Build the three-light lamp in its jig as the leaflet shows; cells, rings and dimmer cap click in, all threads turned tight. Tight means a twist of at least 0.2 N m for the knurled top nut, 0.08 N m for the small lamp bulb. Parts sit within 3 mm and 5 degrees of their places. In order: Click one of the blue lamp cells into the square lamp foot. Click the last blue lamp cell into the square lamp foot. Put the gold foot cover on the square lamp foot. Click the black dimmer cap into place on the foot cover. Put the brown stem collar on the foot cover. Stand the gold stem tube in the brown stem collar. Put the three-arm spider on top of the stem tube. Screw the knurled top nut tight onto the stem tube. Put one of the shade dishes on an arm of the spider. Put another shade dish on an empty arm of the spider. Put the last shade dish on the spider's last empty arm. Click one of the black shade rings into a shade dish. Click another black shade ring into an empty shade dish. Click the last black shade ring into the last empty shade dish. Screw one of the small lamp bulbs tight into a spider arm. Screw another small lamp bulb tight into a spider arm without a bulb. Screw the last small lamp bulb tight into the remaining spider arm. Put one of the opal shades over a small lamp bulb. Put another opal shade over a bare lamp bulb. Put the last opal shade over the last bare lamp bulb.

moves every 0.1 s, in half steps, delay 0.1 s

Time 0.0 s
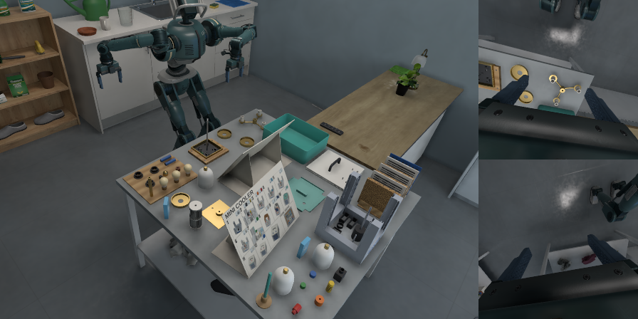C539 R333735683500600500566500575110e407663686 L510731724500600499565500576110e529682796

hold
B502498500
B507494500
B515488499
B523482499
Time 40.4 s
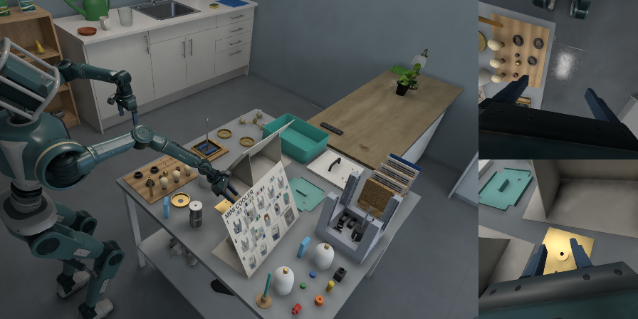C539 R523781521570571487482500402045e418707525 L385731591501600500425500566110e314682611

Re489530505
Re485534504
Re483538504
Re482540502
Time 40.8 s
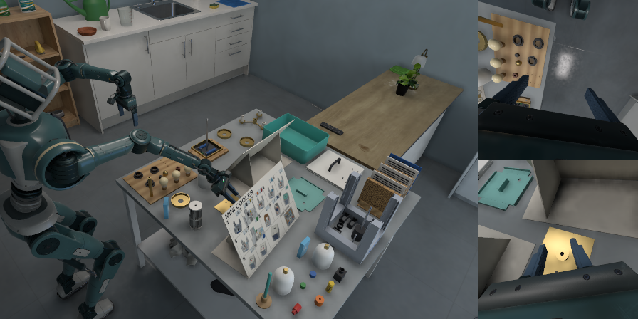C539 R523781521569571487482500402045e415714527 L385731591501600500425500566110e314682611

Re486542498
Re487544494
Re489546491
R500500502502500500500e490546487
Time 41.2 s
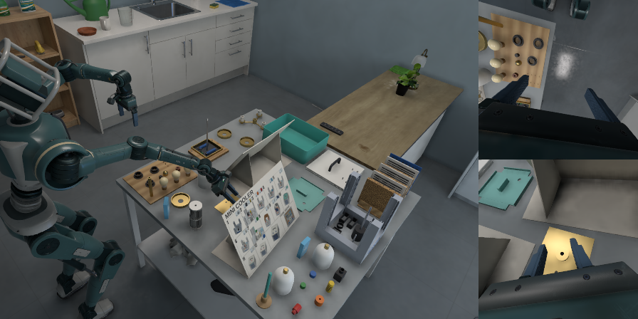C539 R523781521569571487482500402045e412724526 L385731591501600500425500566110e314682611

Re492546483
Re494546479
Re497544477
Re499544474
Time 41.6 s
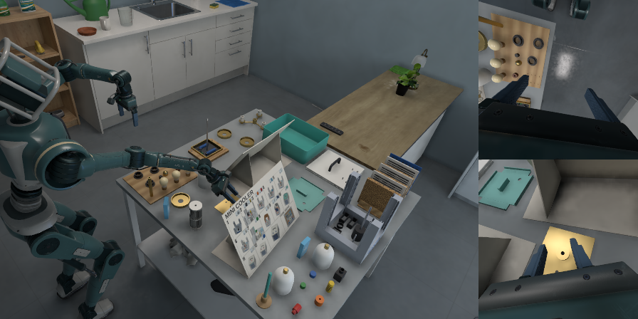C539 R523781522569571488482500402045e410734523 L385731591501600500425500566110e314682611

Re502542470
Re504540466
R502500500e506536464
Re509534461
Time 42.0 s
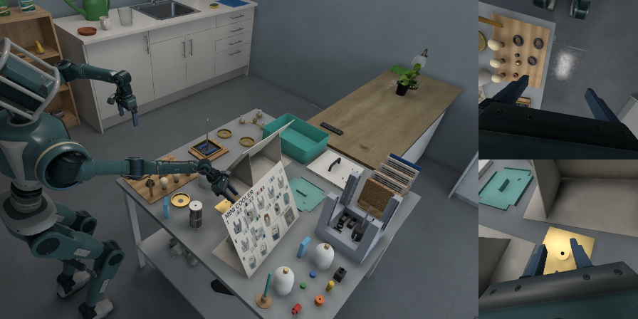C539 R523781521569571487482500402045e410743516 L385731591501600500425500566110e314682611

Re511532459
Re513528457
R500500500e515524456
Re518520454
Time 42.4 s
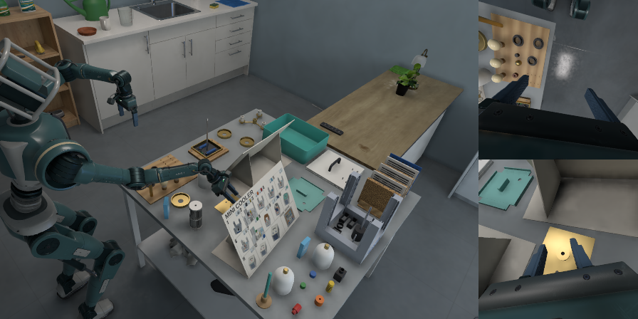C539 R523781522569571487482500402045e412750507 L385731591501600500425500566110e314682611

Re520516452
Re522512450
R500500500500486500500e516516448
R500500502500468500500
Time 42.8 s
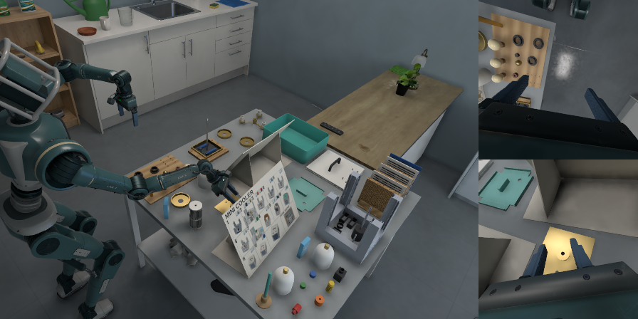C539 R523781522569571487482500402045e417754497 L385731591501600500425500566110e314682611

R502498502502460500500
R502498502502462500500e506516448
R500500502500470500500e512510447
R500500500500482500500
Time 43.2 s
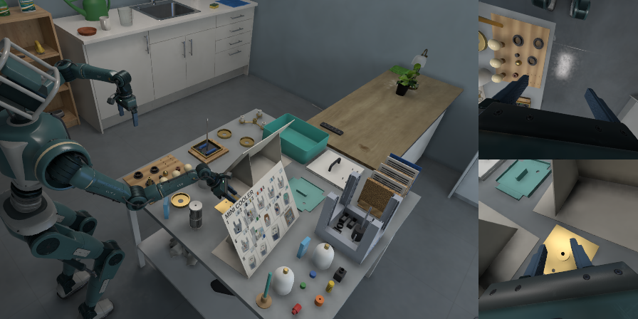C539 R523781522570571506508500400045e418758486 L385731591501600500425500566110e314682611

R500500500502490500500e507500477
hold
R500500498500500500500e505498489
R500500502
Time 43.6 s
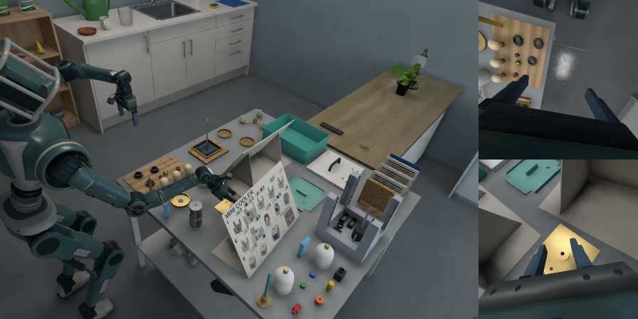C539 R523781522569571512518500402045e419758480 L385731591501600500425500566110e314682611

hold
hold
hold
Re505498491
hold
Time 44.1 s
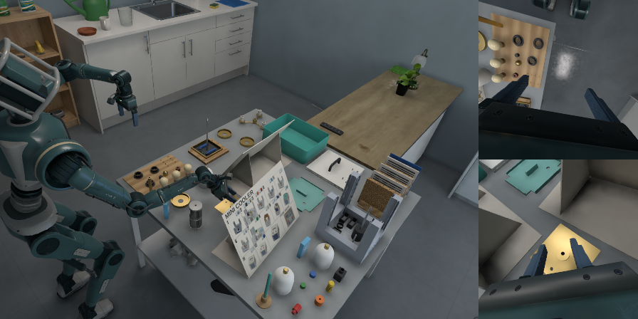C539 R523781522569571512517500401045e420758480 L385731591501600500425500566110e314682611

R500500498500502500500e508496487
hold
R500500498
hold
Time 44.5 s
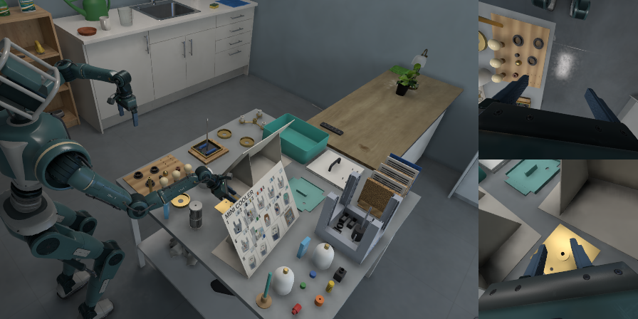C539 R523781522570571512516500401045e421757477 L385731591501600500425500566110e314682611

hold
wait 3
R500512500
R500526498
R500540498
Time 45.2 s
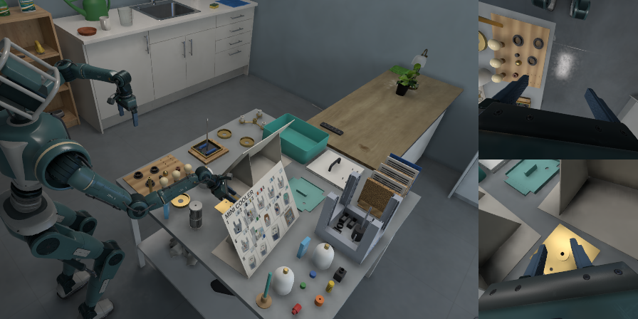C539 R523782522570571512516500401045e421758477 L385731591501600500425500566110e314682611

R500546500
R498540500
R498528500
R500516500
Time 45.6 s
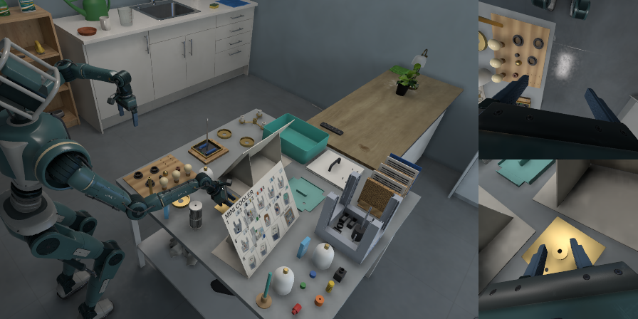C539 R523790522570571512516500401045e420759477 L385731591501600500425500566110e314682611

R500510500
hold
hold
hold
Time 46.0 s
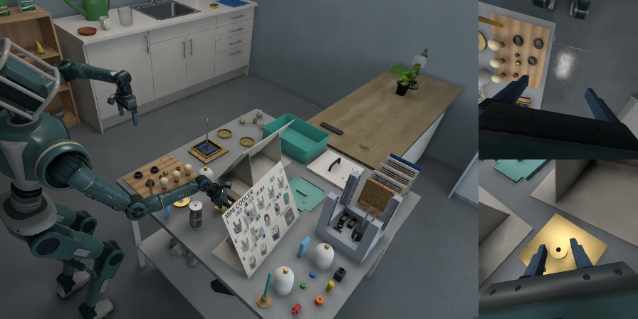C539 R523794522570571512516500401045e419759477 L385731591501600500425500566110e314682611

R500500500500500500460
R500500500500500500460
R500500500500500500460
hold
hold
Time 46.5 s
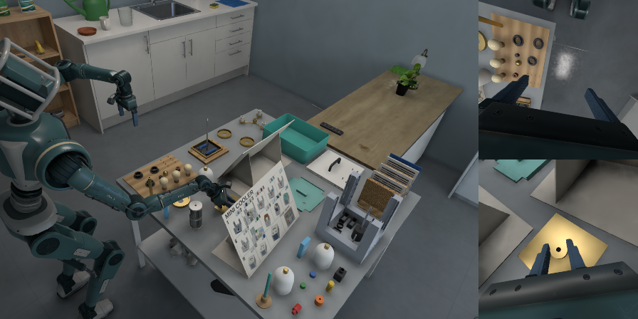C539 R523794522570571512516500401031e419759477 L385731591501600500425500566110e314682611

hold
R500492500
R500482500
R494464501
R482450502e492508497
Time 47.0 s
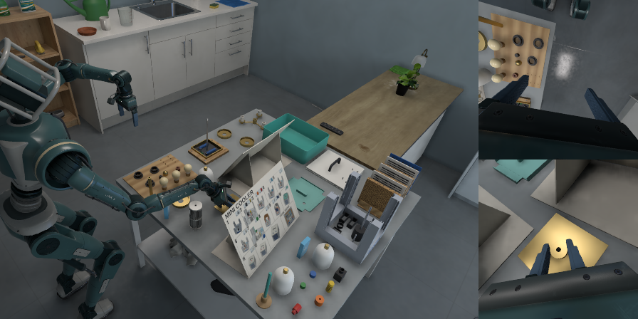C539 R523792522569571512516500401031e420759477 L385731591501600500425500566110e314682611

R461444503e480516496
R437446509e471526491
R422450511e465528490
R418452512e465526492
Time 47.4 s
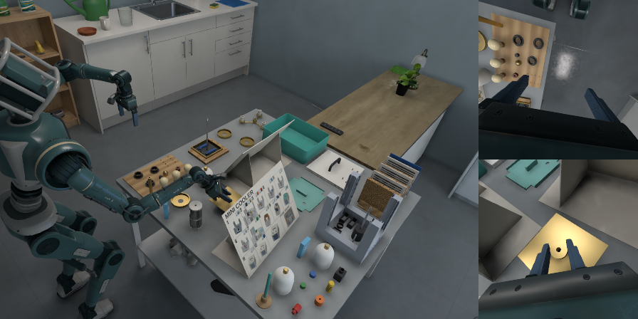C539 R514781523570571512517500401031e416762475 L385731591501600500425500566110e314682611

R418450512e468522496
R418452512e470518500
R418452510e473514505
R418452510e477512509
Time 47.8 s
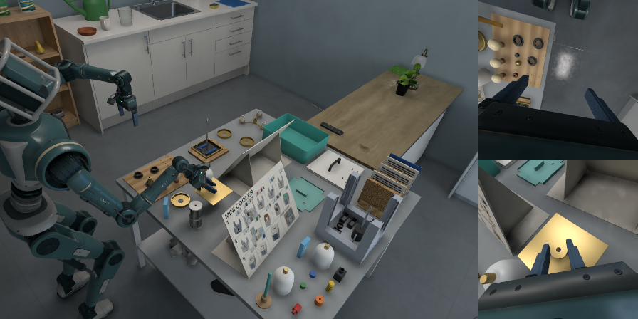C539 R496770525570571512517500401031e408767474 L385731591501600500425500566110e314682611

R418452512e478510514
R420450513e482506518
R420450513e485504520
R418450512e487502525
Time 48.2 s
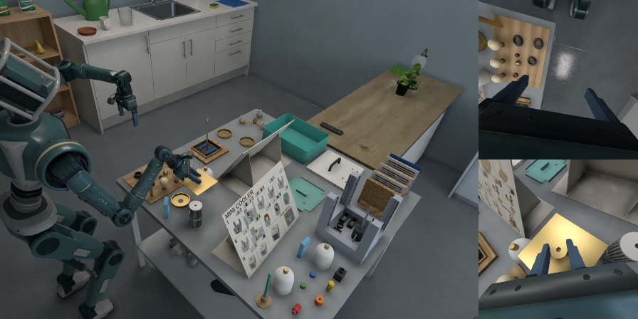C539 R478759528570571512517500401031e403770476 L385731591501600500425500566110e314682611

R428458512e491500525
R445466508e495498522
R461478505e496498518
R477488505
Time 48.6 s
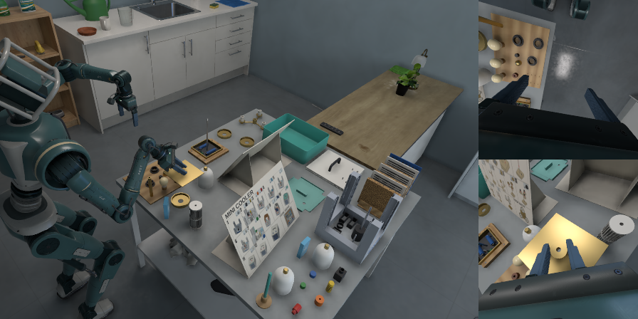C539 R462750530570571512516500401031e401770481 L385731591501600500425500566110e314682611

R490492503
hold
hold
hold
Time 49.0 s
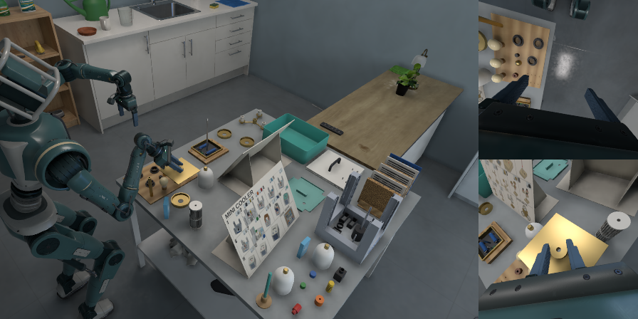C539 R459749531570571512516500401031e401770483 L385731591501600500425500566110e314682611

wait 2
B500501499
B500502496
B500505492
B500508487
B500510483
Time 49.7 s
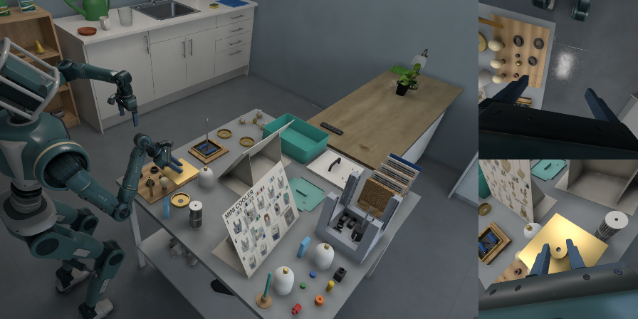C539 R459749529570571511515500401031e400770482 L386731590501600500426500567110e314682612

B500513479
B499515475
B499517471
B500520467
